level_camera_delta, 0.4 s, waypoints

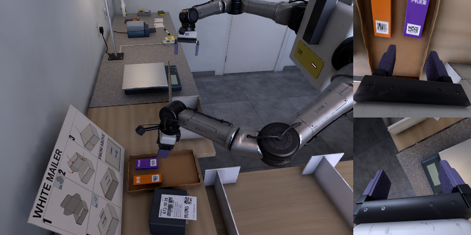R 50 488 1090, -6 91 -42, -99 0 14, 94. L -55 639 572, -26 97 -2, -8 0 100, 58. Camera 741, 0 65 76, 100 0 0

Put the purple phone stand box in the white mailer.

R500500500 L493502499500500500503
